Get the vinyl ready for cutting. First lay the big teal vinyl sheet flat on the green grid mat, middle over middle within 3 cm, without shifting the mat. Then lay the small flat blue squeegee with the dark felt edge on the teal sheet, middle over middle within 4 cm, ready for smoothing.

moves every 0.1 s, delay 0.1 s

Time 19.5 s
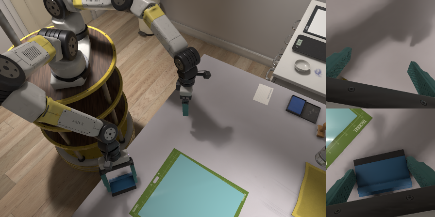C556 R457738316516588456406500465099e393608343 L525716403508600498483499401110e461625467

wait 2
R499499501500500499490
hold
R499499501500500500500
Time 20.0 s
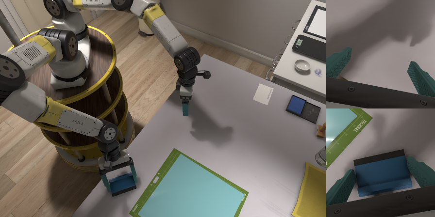C556 R457738316516588456406500465099e393608343 L525716403508600498483499401110e461625467

hold
hold
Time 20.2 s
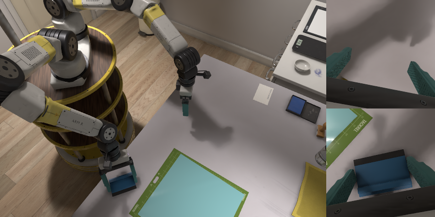C556 R457738316516588456406500465099e393608343 L525716403508600498483499401110e461625467

R503489499500498500500e496497502
R509479497500496500500e492493504
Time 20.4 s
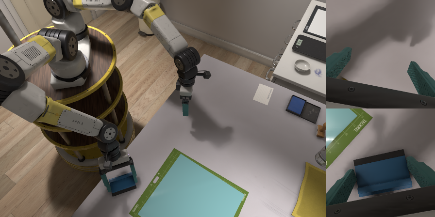C556 R457738316516588456406500465099e392607343 L525716403508600498483499401110e461625467

R519472495500494500500e494493504
R531470492500492500500e505492505
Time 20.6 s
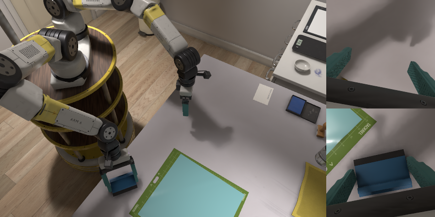C556 R459734316517588457407500463099e391606344 L525716403508600498483499401110e461625467

R543480488500492499500e520498501
R550491486500492499500
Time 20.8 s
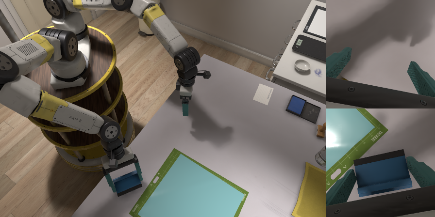C556 R468726313521588458410500456099e394604345 L525716403508600498483499401110e461625467

R552497486499492500500e527522489
R552498486499492500500e523530487
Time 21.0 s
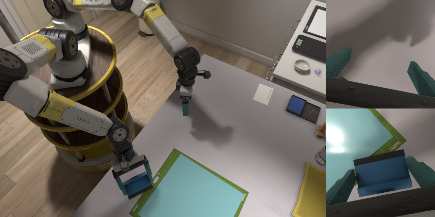C556 R480726310523588460413500450099e400608343 L525716403508600498483499401110e461625467

R552498485500492499500
R552498485500491499500
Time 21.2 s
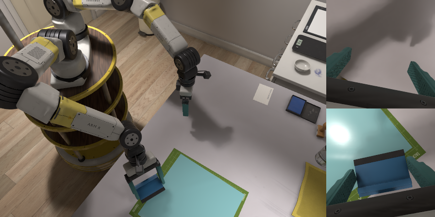C556 R492726307525589461416500445099e406614341 L525716403509600498483499401110e461625467

R552498486499491499500
R552499486499492499500
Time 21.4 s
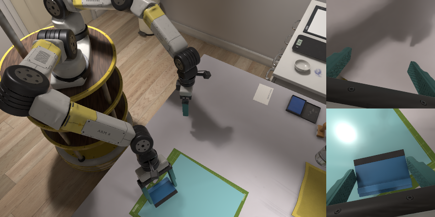C556 R504726304528589463420500439099e412619340 L525716403509600498483499401110e461625467

R549506486499492500500
R544514487499492500500
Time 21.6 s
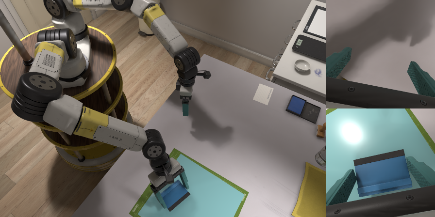C556 R516726301530589465424500435099e420626340 L525716403509600498483499401110e461625467

R532520491499493499500
R518522495499495499500
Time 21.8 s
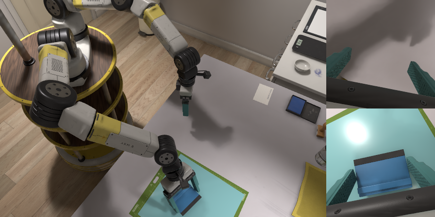C556 R523729299531589466427500431099e424630340 L525716403509600498483499401110e461625467

R507518498
R502511500
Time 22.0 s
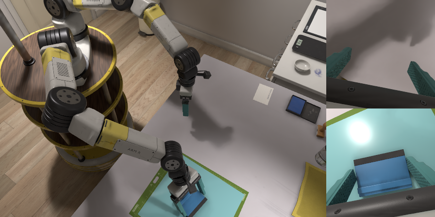C556 R528734298533589467430500428099e427636340 L525716403509600498483499401110e461625467

R499505501
hold
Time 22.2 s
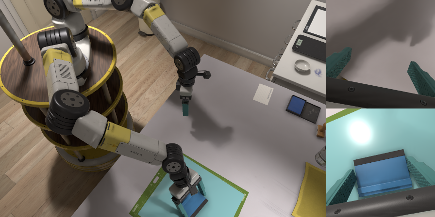C556 R529737298534588467431500428099e428639340 L525716403508600498483499401110e461625467

hold
hold
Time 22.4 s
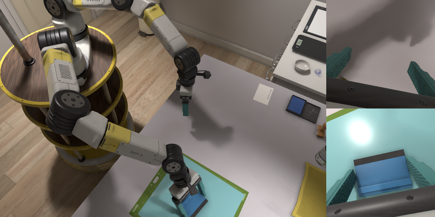C556 R529738298534588467431500428099e428639340 L525716403508600498483499401110e461625467

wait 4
R499498501500500500511
hold
hold
hold
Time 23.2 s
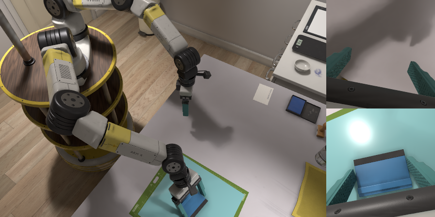C556 R529738298534588467431500428099e428639340 L525716403508600498483499401110e461625467

hold
hold
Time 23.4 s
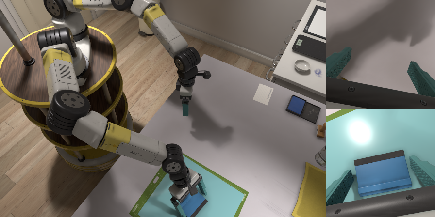C556 R529738298534588467430500428110e428639340 L525716403508600498483499401110e461625467

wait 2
R498493501
R497483502
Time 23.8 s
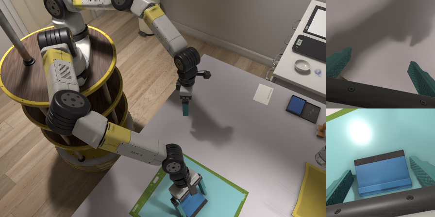C556 R529737298534588467430500428110e428638340 L525716403508600498483499401110e461625467

R492472507
R486462514
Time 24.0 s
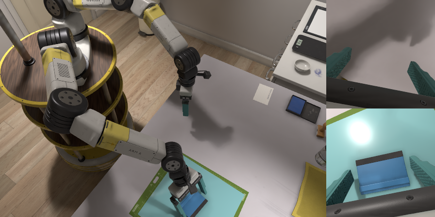C556 R528733299534588467430500428110e427637340 L525716403508600498483500401110e461625467

R481457519
R479458522
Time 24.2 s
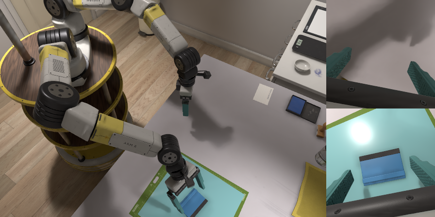C556 R523722303534588467430500428110e421625341 L525716403508600498483500401110e461625467

R481464520
R486474514
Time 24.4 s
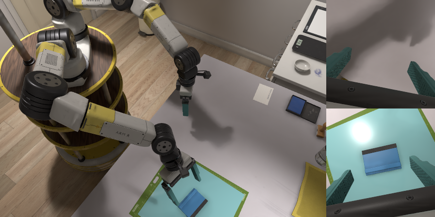C556 R519714307534588467431499428110e416617342 L525716403508600498483500401110e461625467

R491485509
hold
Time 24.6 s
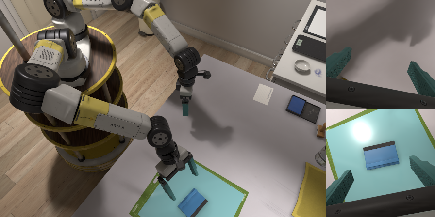C556 R517711309534588467431500428110e415615343 L525716403508600498483500401110e461625467

hold
hold
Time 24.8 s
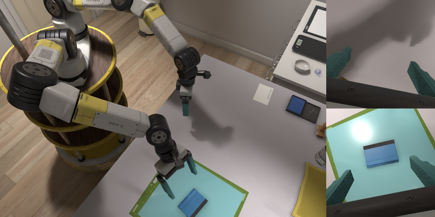C556 R517710309534588467430500428110e414614343 L525716403508600498483500401110e461625467

R499498501
hold
hold
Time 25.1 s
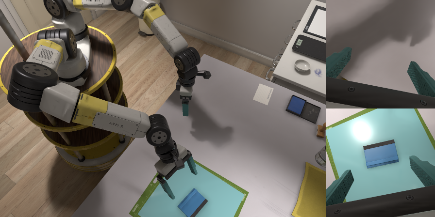C556 R517710310534588467430500428110e414613343 L525716403508600498483500401110e461625467

hold
hold
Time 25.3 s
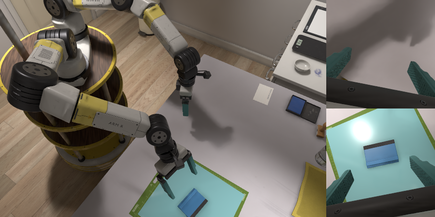C556 R517710309534588467430500428110e414613343 L525716403508600498483499401110e461625467

hold
hold
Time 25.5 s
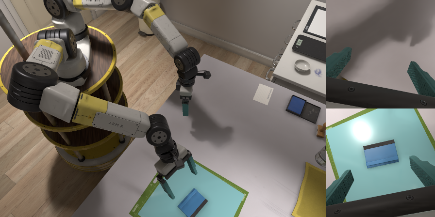C556 R517710309534588467430500428110e414613343 L525716403508600498483499401110e461625467

hold
hold
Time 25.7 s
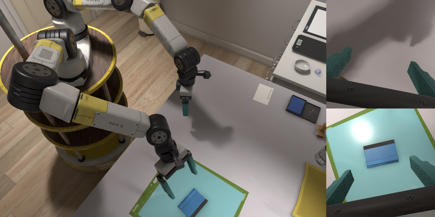C556 R517710309534588467430500428110e414613343 L525716403508600498483499401110e461625467

hold
hold
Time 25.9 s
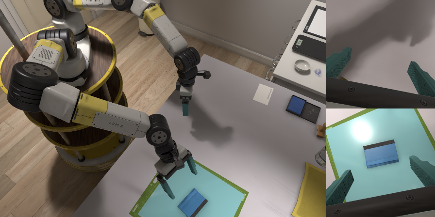C556 R517710309534588467430500428110e414613343 L525716403508600498483499401110e461625467

done
